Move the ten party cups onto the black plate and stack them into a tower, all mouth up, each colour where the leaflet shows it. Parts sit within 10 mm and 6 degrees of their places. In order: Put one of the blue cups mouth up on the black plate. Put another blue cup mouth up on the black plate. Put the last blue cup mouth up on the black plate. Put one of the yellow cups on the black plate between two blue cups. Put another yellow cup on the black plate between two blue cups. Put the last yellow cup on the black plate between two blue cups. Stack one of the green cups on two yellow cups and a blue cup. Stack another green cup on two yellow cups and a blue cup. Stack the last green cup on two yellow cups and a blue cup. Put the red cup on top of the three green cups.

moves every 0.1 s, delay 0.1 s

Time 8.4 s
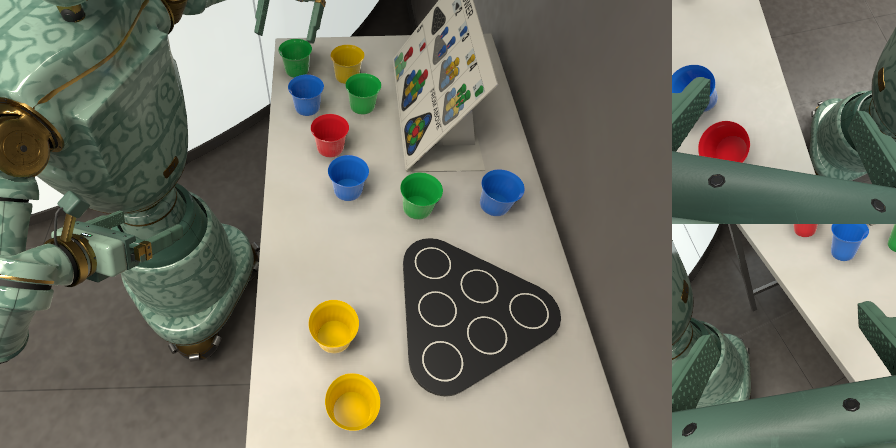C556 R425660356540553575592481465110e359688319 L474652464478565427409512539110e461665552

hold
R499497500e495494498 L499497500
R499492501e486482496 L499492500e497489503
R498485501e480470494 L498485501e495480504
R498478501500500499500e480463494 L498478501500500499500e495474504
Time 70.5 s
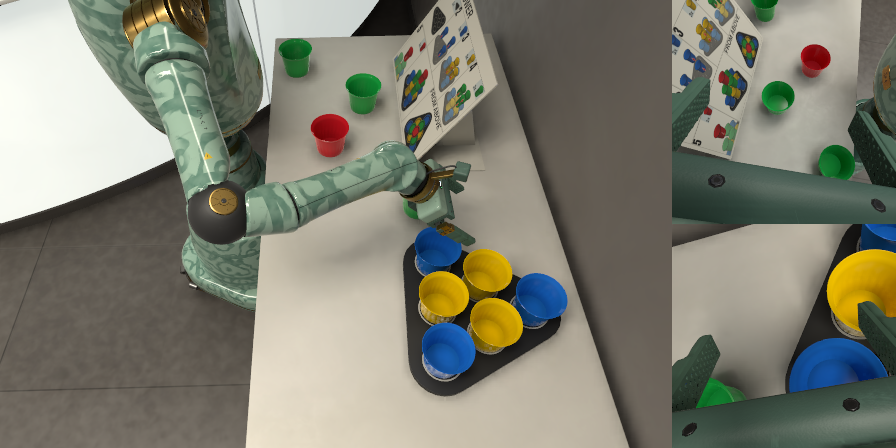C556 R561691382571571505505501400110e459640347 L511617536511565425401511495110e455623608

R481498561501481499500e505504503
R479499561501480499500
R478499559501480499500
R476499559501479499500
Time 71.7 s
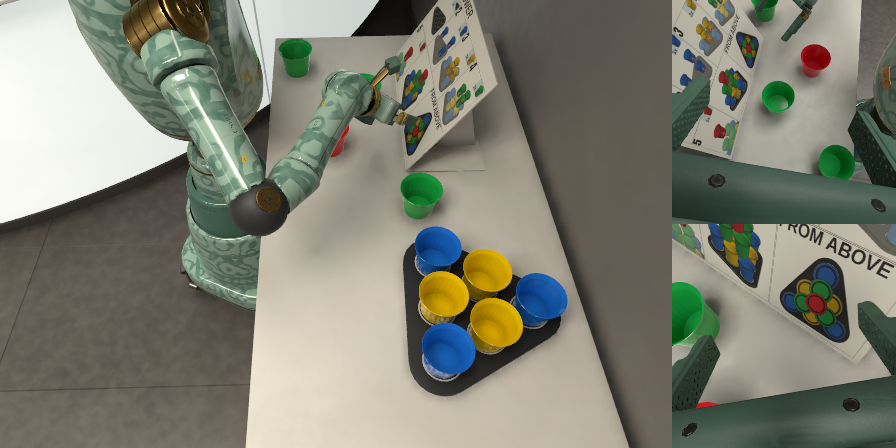C556 R531689454548567556575501434110e469653358 L511617536511565425401511495110e455624608

R471502554501483500500
R473506554501483500500
R479512549501483499500
R484517542501484499500
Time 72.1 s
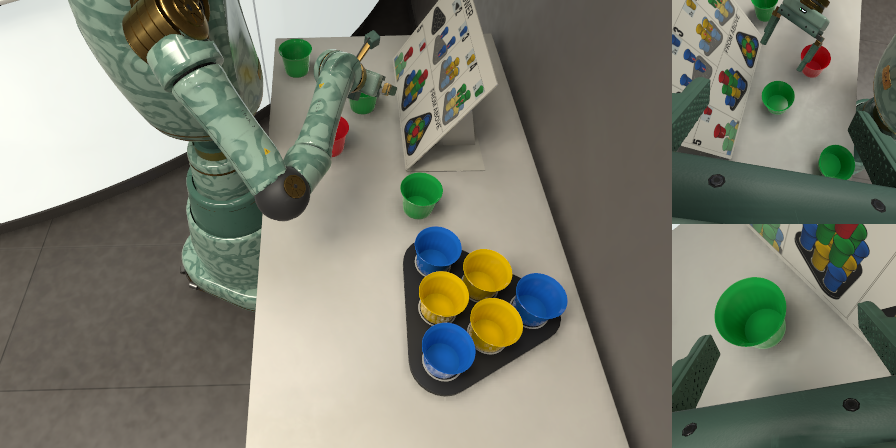C556 R520691477534567566589500454110e477660370 L511617536511565425401511495110e455623608

R491518530501487500500
R496516520500491500500
R500510509500495500500
R500504503
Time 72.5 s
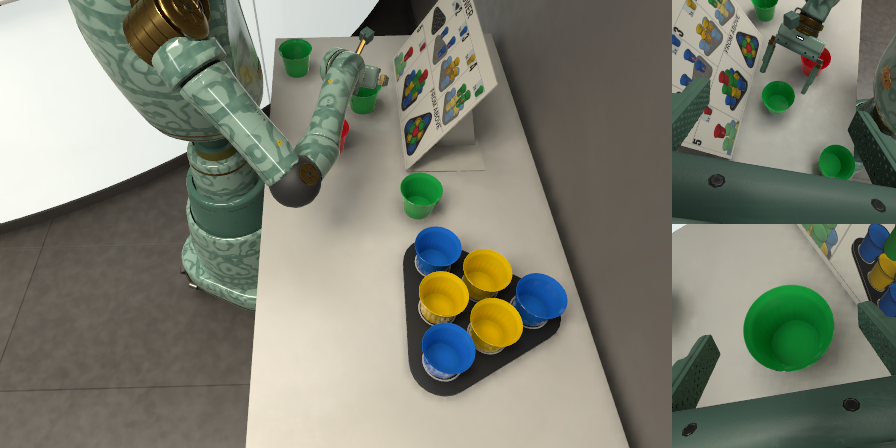C556 R517698489523566571595500470110e482665380 L511617536512565425401512495110e455623608

hold
hold
hold
R502510505
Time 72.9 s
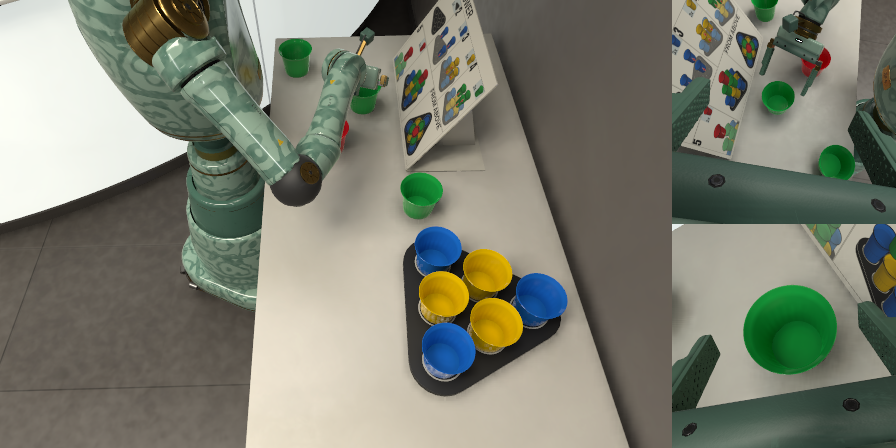C556 R517698489522566572596500470110e482665381 L511617536512565425401512495110e455623608

R503521511
R503524514
R503519512
R502513508
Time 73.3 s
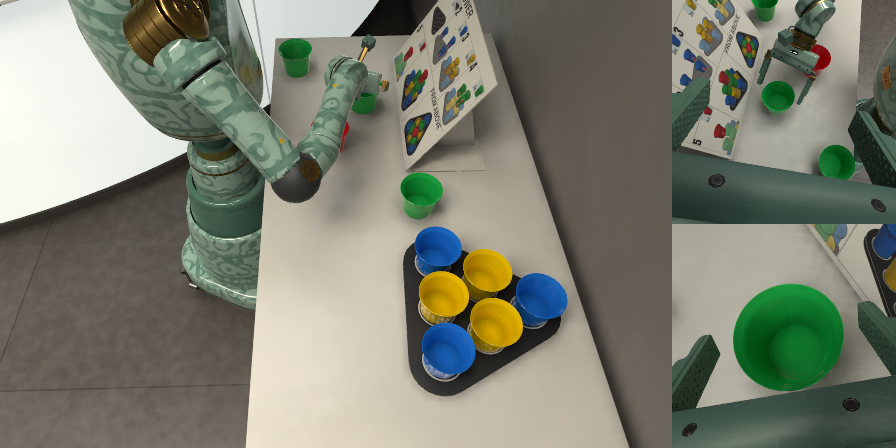C556 R518706493522566572596500471110e481668385 L511617536512565425401511495110e455624608

R501508505
R501504503
hold
hold
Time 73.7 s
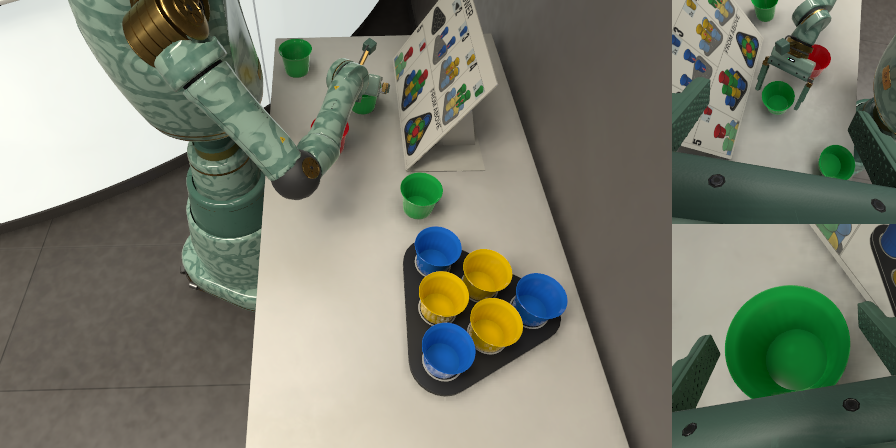C556 R519709495522566572596500470110e481670388 L511617536512565425401512495110e455623608

R499499499500500500471
hold
hold
hold
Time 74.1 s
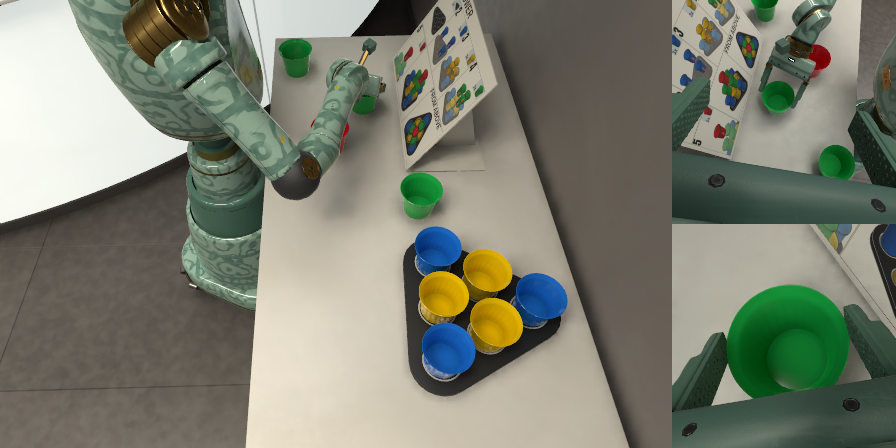C556 R519709495522566572596500470089e481670388 L511617536512565425401512495110e455624608

hold
hold
R502491494500504500500
R505481485500508500500
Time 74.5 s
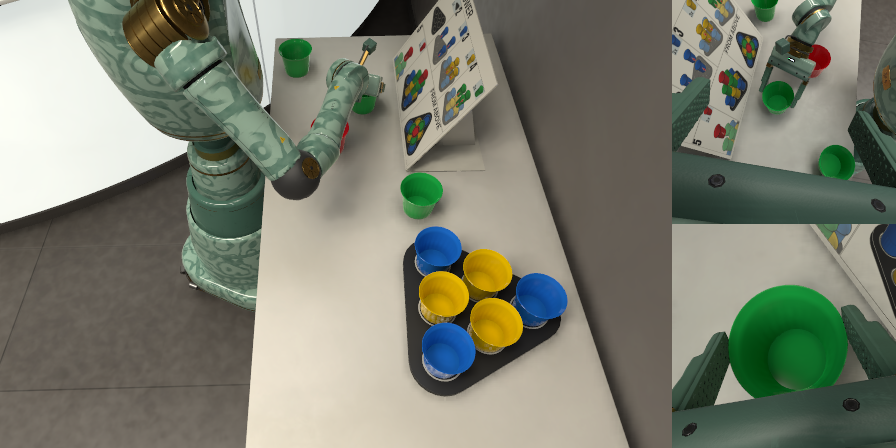C556 R519709495522566571595500470087e481670388 L511617536512565425401511495110e455624608

R509476472500509500500e497489477
R512477462500509500500e496484469
R514479454500508500500
R515480450500507500500
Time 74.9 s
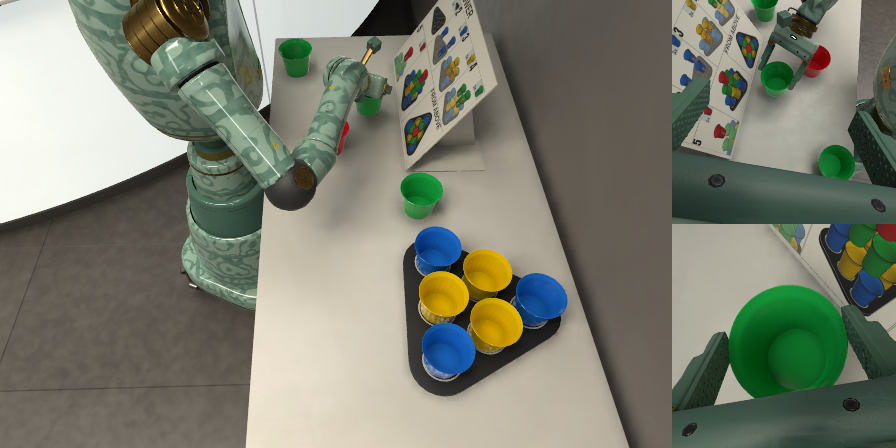C556 R523699482532566568591500458087e479666379 L511617536512565425401512495110e455624608

R515482448500507500500
R515483448500507500500
R516484447500507500500
R516484447500508500500
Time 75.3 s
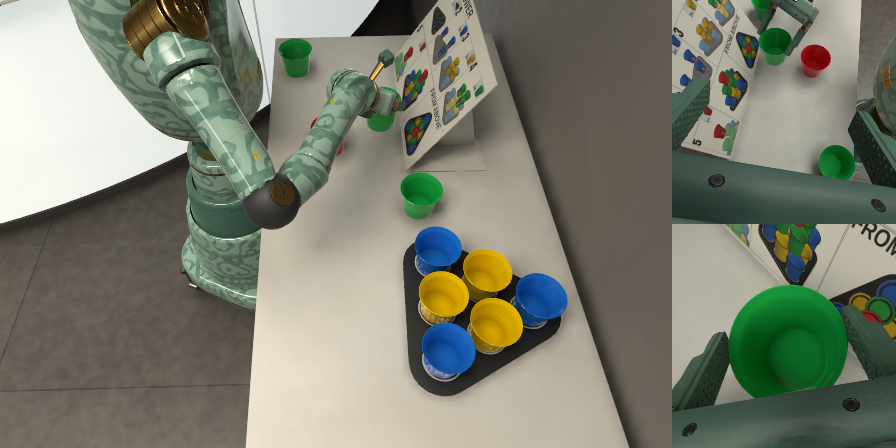C556 R529692460538566564586500449087e474656364 L511617536512565425401512495110e455624608

R516485447500511500500
R517485447500513500500
R518484447500515500500
R518484446500518500500e481471480
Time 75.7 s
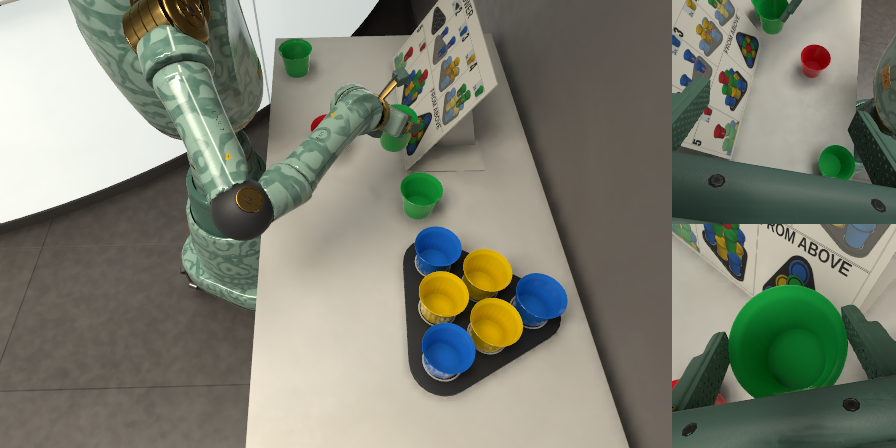C556 R536685438548566557576500435087e465645351 L511617536512565425401512495110e455624608

R518486445499519500500e482472483
R518487445499519499500e483473486
R518489445500518500500
R518490444500517500500
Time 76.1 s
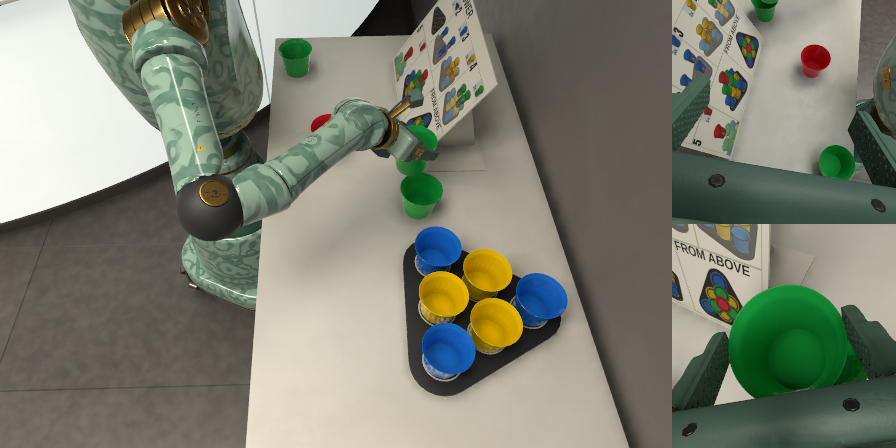C556 R543679415562566542556500417087e457633344 L511617536512565425401512495110e455623608

R518492444499516500500
R518492444499515500500
R518494444500514500500
R518495444500514500500
